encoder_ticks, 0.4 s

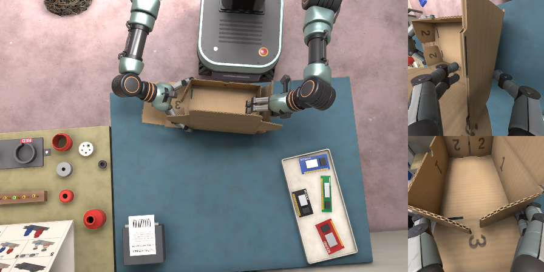R joints 31 15 55 65 -92 -4, 586 -185 882, 6 80 -60, 100 -8 0, 126, tips 0 -84 139, 12 81 141, -12 79 144. L joints 37 -11 71 22 -101 -79, 605 27 951, 5 -51 -86, 3 86 -51, 62, tips 0 40 145, 12 -39 146, -12 -39 146. Torso joints 767. Base. Camera 877 -123 2161, -15 -1 -99, -7 100 0
2406,2215,2678,2791,1007,1998,126,0,-84,139,12,81,141,-12,79,144,2469,1919,2855,2294,900,1146,62,0,40,145,12,-39,146,-12,-39,146,767,0,0,2048

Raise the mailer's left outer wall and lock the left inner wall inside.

2407,2214,2678,2790,1006,1998,126,0,-70,145,12,71,145,-12,61,150,2468,1919,2856,2295,901,1146,61,0,40,146,12,-38,146,-12,-39,146,767,0,0,2048
